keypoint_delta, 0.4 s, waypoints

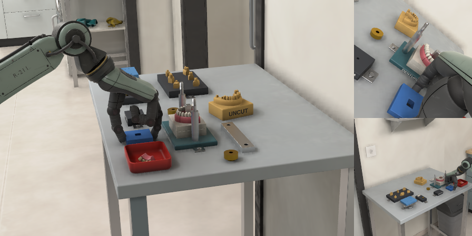R -108 475 1224, 0 100 0, 98 0 20, 32, tips 20 21 149, 19 92 150, 8 53 82, -13 48 74. Camera 495, -1 34 94, 100 4 0

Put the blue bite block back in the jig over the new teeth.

R514454503514501504485501498t501521496i503479496m500500495r500502495
